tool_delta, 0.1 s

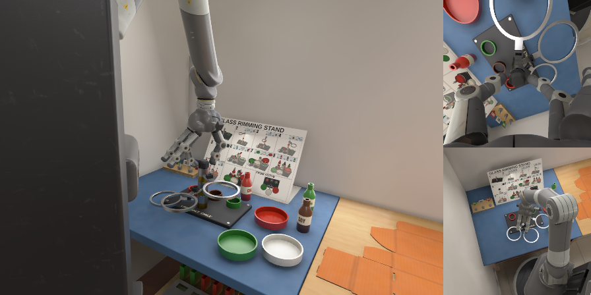R -44 309 872, 0 100 0, -88 0 -48, 42, tips 0 -34 176, 30 124 157, 0 32 178, -30 125 157. Base. Camera 499, 1 29 96, 100 -5 0

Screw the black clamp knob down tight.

R501500501500500474492t500504500i500500500m500496500r500499500 B500500500
